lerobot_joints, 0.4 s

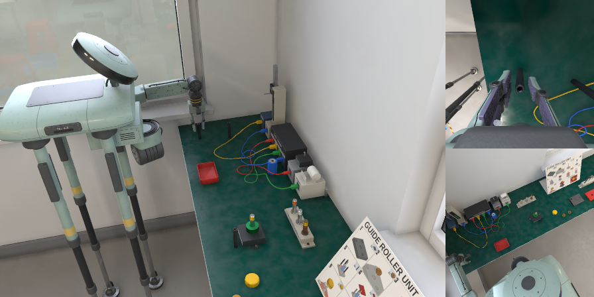R joints -112 100 86 106 -101 -91 -85, 484 407 82, 0 0 -100, 100 0 0, 34. Torso joints 612. Base. Camera 325 -1430 1175, 12 82 -56, 98 -19 -6
{"j1.pos": -111.5, "j2.pos": 100.4, "j3.pos": 86.4, "j4.pos": 106.3, "j5.pos": -100.9, "j6.pos": -90.7, "j7.pos": -85.4, "grip.pos": 28, "t1.pos": 612.3, "forward.pos": 0.0, "left.pos": 0.0, "turn_left.pos": 0.0}

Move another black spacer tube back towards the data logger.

{"j1.pos": -111.5, "j2.pos": 100.4, "j3.pos": 86.4, "j4.pos": 106.4, "j5.pos": -100.9, "j6.pos": -90.7, "j7.pos": -85.4, "grip.pos": 8, "t1.pos": 612.4, "forward.pos": 0.2, "left.pos": 0.0, "turn_left.pos": 0.0}
